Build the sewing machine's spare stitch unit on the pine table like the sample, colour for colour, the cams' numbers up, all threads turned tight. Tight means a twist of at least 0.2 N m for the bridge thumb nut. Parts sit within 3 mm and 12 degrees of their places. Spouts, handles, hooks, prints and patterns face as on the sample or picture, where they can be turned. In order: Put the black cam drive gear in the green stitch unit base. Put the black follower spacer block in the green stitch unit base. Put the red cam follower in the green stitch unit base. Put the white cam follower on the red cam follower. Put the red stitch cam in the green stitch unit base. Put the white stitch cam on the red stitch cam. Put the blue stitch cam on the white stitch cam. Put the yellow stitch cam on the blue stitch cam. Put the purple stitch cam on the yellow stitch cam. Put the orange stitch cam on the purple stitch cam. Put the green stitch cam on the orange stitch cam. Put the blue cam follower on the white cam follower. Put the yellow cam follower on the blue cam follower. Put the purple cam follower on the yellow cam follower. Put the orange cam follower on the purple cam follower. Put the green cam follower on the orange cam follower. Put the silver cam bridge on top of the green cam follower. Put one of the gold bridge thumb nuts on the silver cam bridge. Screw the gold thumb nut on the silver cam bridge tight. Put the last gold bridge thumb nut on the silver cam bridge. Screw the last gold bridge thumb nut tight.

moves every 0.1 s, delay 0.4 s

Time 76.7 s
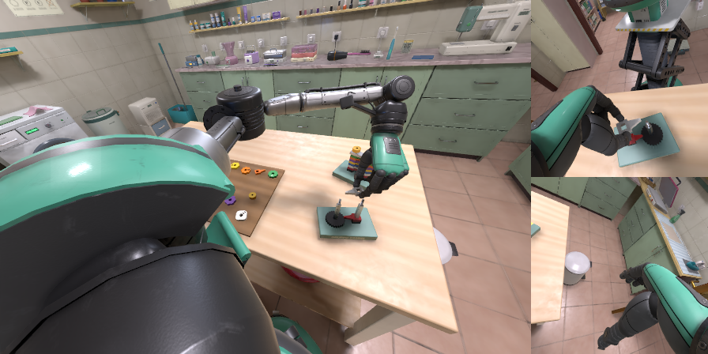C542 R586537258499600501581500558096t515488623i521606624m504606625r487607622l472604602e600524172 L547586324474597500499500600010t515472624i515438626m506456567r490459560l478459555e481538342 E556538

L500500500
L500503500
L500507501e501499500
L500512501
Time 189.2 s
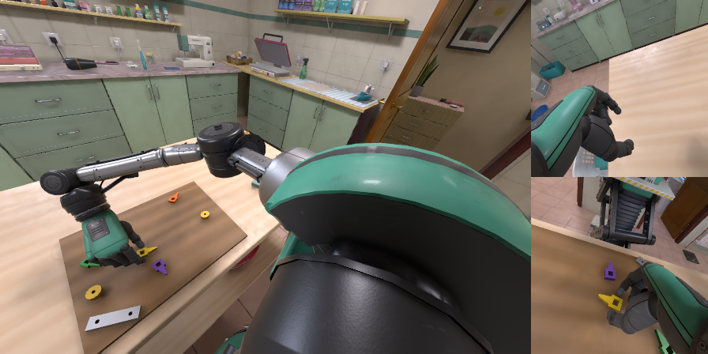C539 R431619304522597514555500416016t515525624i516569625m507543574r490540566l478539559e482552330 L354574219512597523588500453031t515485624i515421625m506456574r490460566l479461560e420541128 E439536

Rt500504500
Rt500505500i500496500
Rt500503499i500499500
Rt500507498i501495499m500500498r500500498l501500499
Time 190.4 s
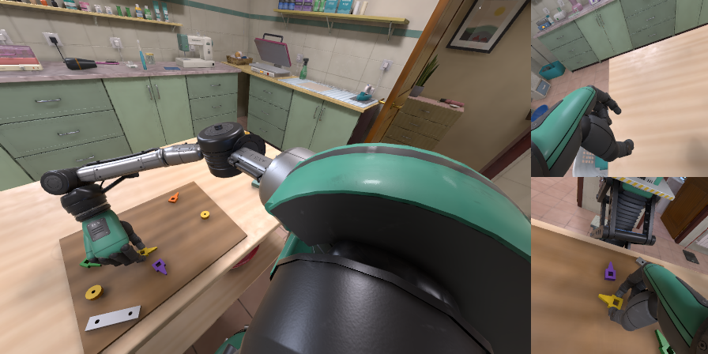C539 R431619304522597514554499416008t515531624i516564625m507543570r490540562l479539556e482552330 L354574219512597523588500453031t515485624i515421625m506456574r490460566l479461560e420541128 E439536

R517475518500514500500e528486521
R528481531500523500500e545489528
R535486538499529499500e556492528
R536486540499530500500
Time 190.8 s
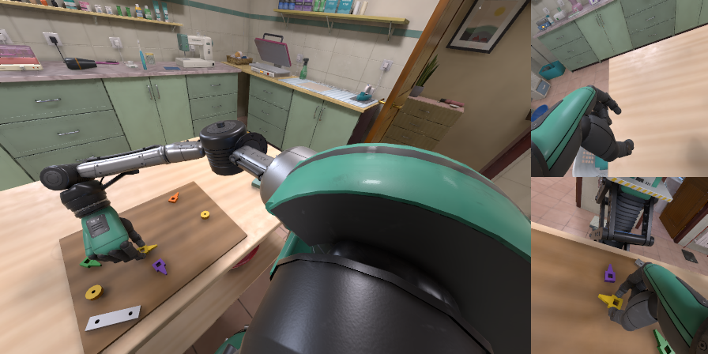C539 R432615305522597513553499415008t515531624i515564626m507543568r490541561l479540555e483551331 L354574219512597523588500453031t515485624i515421625m506456574r490460566l479461560e420541128 E439536

R536486540500530500500
R536487539500531499500
R536487539500531499500
R536487539500530500500
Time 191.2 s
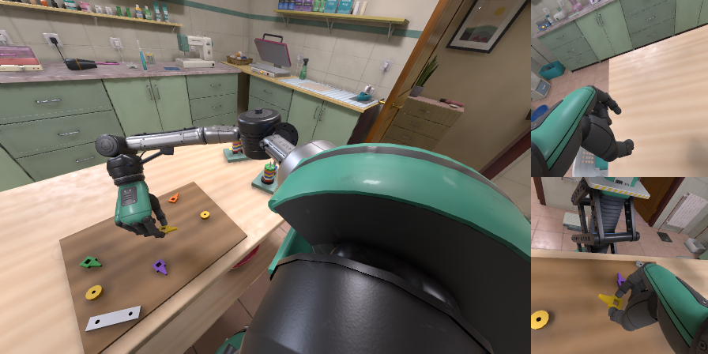C539 R443608318526597505521499402008t515531624i515564626m507543568r490541561l479540555e500546342 L354574219512597523588500453031t515485624i515421625m506456574r490460566l479461560e420541128 E439536

R537487539500530500500
R537487540500530500500
R537486540500530500500
R537486539500530499500
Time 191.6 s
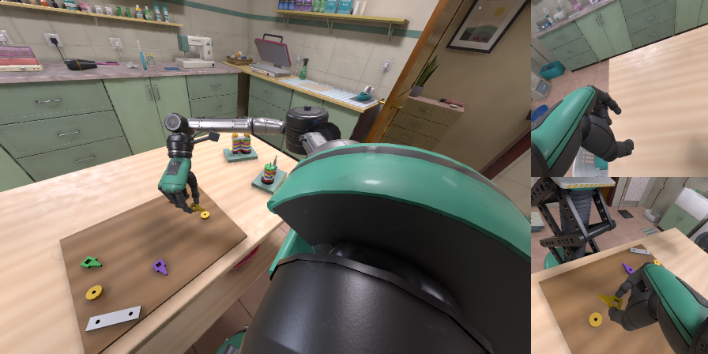C539 R458602335525596493476500403008t515531624i515564626m507543568r490541561l479540555e526543348 L354574219512597523588500453031t515485624i515421625m506456574r490460566l479461560e420541128 E439536

R537487539500530499500
R536488539500530500500
R537487539500530500500e532496484
R537487539500530500500e529499483
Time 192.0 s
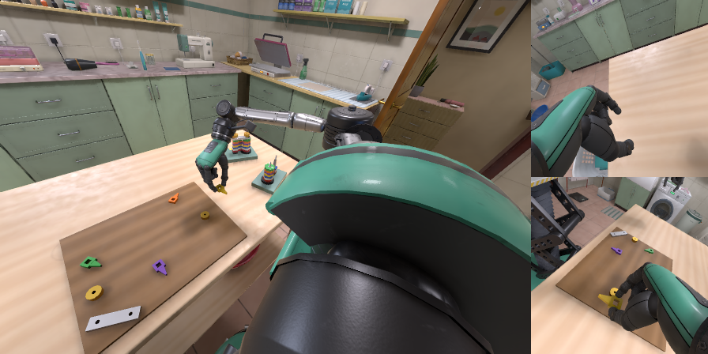C539 R473596352520597483436500424008t515531624i515564626m507543568r490541561l479540555e548540345 L354574219512597523588500453031t515485624i515421625m506456574r490460566l479461560e420541128 E439536

R537487538500530500500e525501484
R537488538500530500500e521498485
R537493538501530499500
R537498538501530499500
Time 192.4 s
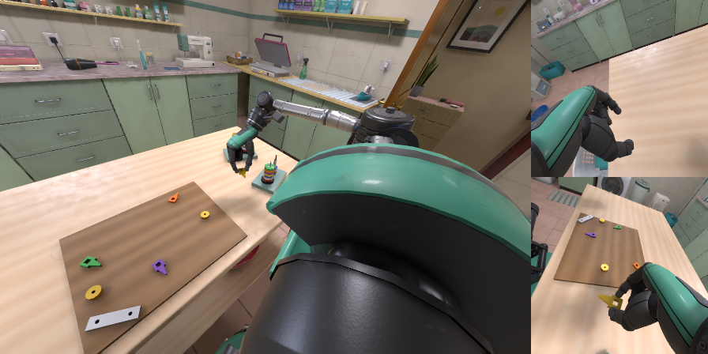C539 R489590369511596476409500460008t515531624i515564626m507543568r490541561l479540555e563536338 L354574219512597523588500453031t515485624i515421625m506456574r490460566l479461560e420540128 E439536

R535499537501529500500
R534501535500527500500
R528506528500522499500
R520510520501516499500t500505499i501494498
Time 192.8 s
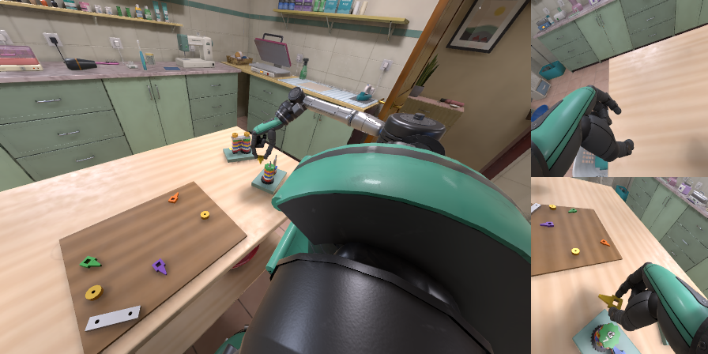C539 R504586386499596474400500504008t515531624i515564626m507543568r490541561l479540555e573536332 L354574219512597523588500453031t515485624i515421625m506456574r490460566l479461560e420541128 E439536

R510508510501509500500i501493498m500501499r500501499l500500499
R503503503i501494498
Rt500505499i500496499
hold
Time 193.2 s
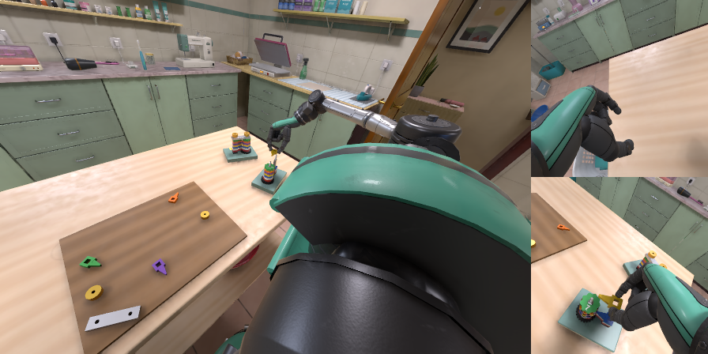C539 R516588399490596475408501539008t515531624i515564626m507543568r490541561l479540555e577535328 L354574219512597523588500453031t515485624i515421625m506456574r490460566l479461560e420541128 E439536

Rm499500501l500500501
hold
R500501500
R500504500
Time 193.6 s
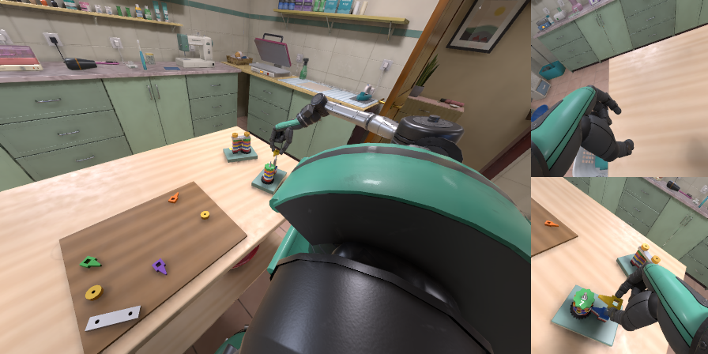C539 R518589401488596476410500544009t515530624i515563625m507544567r490542560l478540554e578535328 L354574219512597523588500453031t515485624i515421625m506456574r490460566l479461560e420541128 E439536

R499509500500501500500
R499515500
R500517500
R500514500
R500513500
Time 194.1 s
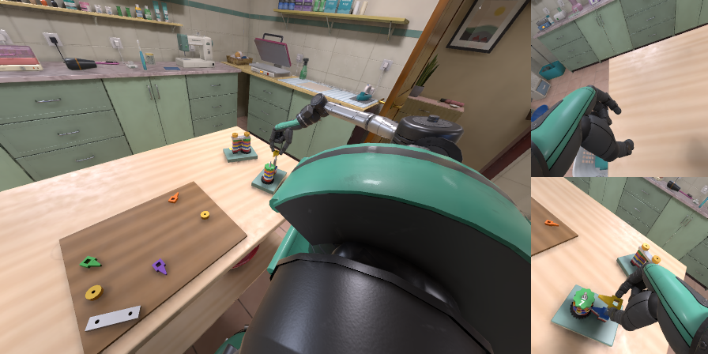C539 R518590401489597476410500544009t515530624i515563625m506544568r490542560l478540555e577535328 L354574219512597523588500453031t515485624i515421625m506456574r490460566l479461560e420541128 E439536

R500514500
R500516500
R500517500
R500514500
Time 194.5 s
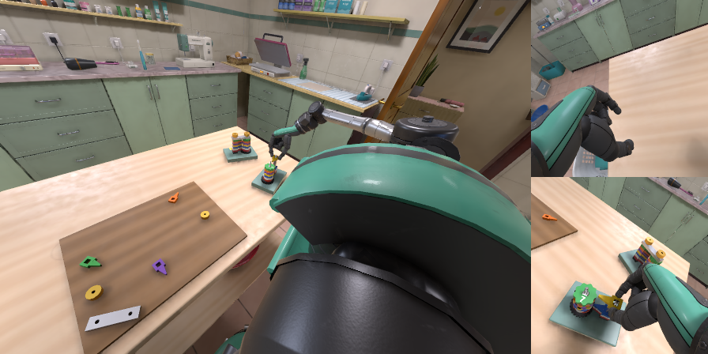C539 R518597401488596476411500545009t515530624i515563625m506544568r490542560l478540555e577536328 L354574219512597523588500453031t515485624i515421625m506456574r490460566l479461560e420541128 E439536

R500509500
R500504500t500503500i500498500
Rt500501500i500501500
Rt500499500
